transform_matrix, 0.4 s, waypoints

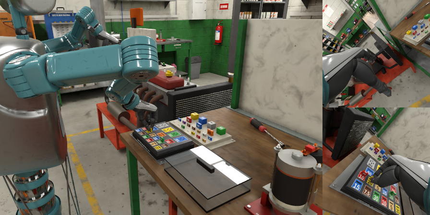R 460 -160 55, 10 0 -99, 99 -8 10, 0, tips 15 42 124, 16 55 126, 6 45 63. L 442 187 288, 0 0 -100, -100 0 0, 96, tips 15 12 123, 21 -106 124, 4 -106 125. Base. Camera 72 -958 480, 45 82 -36, 87 -49 -2
right matrix: 0.077 0.992 0.104 0.460 0.997 -0.077 -0.003 -0.160 0.005 0.104 -0.995 0.055; gripper: 0.000; thumb: 0.015 0.042 0.124; index: 0.016 0.055 0.126; middle: 0.006 0.045 0.063
left matrix: 0.001 -1.000 0.000 0.442 -1.000 -0.001 -0.001 0.187 0.001 0.000 -1.000 0.288; gripper: 0.096; thumb: 0.015 0.012 0.123; index: 0.021 -0.106 0.124; middle: 0.004 -0.106 0.125
base: 0.000 0.000 0.000

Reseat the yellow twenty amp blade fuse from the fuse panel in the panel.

right matrix: 0.077 0.993 0.085 0.460 0.997 -0.077 -0.006 -0.160 0.001 0.085 -0.996 0.055; thumb: 0.015 0.046 0.122; index: 0.017 0.050 0.125
left matrix: 0.001 -1.000 -0.001 0.443 -1.000 -0.001 0.000 0.186 0.000 0.001 -1.000 0.287
